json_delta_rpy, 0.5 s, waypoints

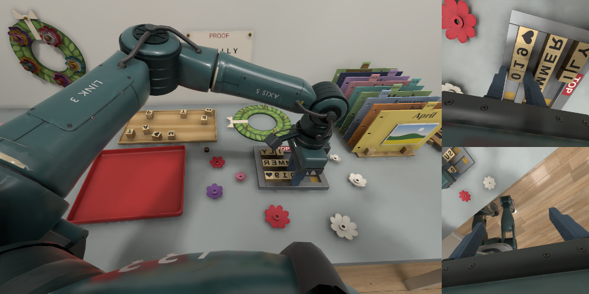R 318 -269 1134, 0 0 -100, 0 -100 0, 110. L 449 -35 832, -1 0 -100, 94 35 -1, 30. Base. Head 21 46. Camera 105 29 1237, 65 25 -71, 36 -93 0

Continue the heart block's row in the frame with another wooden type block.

{"right": {"position": {"x": -0.1, "y": 0.2, "z": 0.3}}, "left": {"position": {"x": 22.2, "y": 35.4, "z": 31.1}, "rotation": {"roll": -0.1, "pitch": -0.1, "yaw": -12.3}}, "base": {"forward": -0.1, "left": 0.1, "turn_left": 0.0}, "head": {"pan": -0.1, "tilt": -0.1}}
